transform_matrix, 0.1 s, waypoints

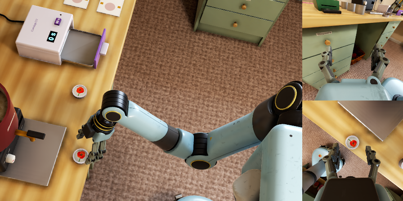R 550 -139 835, 29 25 -92, 65 -76 -1, 72. L 403 314 729, 79 -59 -14, -58 -81 9, 104. Camera 412 277 1997, -2 -48 -88, -97 -19 12
right matrix: 0.707 0.645 0.289 0.550 0.594 -0.764 0.251 -0.139 0.383 -0.006 -0.924 0.835; gripper: 0.072
left matrix: 0.171 -0.583 0.794 0.403 -0.009 -0.807 -0.591 0.314 0.985 0.093 -0.143 0.729; gripper: 0.104

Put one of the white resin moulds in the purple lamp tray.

right matrix: 0.711 0.640 0.291 0.559 0.591 -0.768 0.247 -0.131 0.382 -0.004 -0.924 0.806
left matrix: 0.171 -0.583 0.794 0.403 -0.009 -0.807 -0.591 0.314 0.985 0.093 -0.143 0.728
